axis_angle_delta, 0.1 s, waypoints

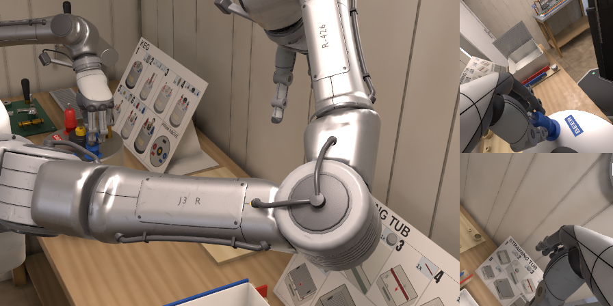R 499 -332 539, 0 0 -100, 100 0 0, 104, tips 9 -10 133, 25 112 135, 7 113 135, -11 113 131. L 504 255 255, -4 0 -100, 25 97 0, 17, tips 16 -33 134, 26 -66 135, 7 -66 135, -11 -46 60. Base. Camera -288 -939 980, 63 61 -48, 70 -71 3

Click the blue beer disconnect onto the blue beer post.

right position: 0.0 0.0 0.0
left position: 0.0 0.0 -0.8; rotation: 0.13 0.97 -0.21 0.1; gripper: 0.3; thumb: 0.1 -2.8 -1.1; index: -0.3 1.5 -0.5; middle: -0.1 1.3 -0.6; ring: 0.0 0.1 0.1
base: 0.0 0.0 0.0
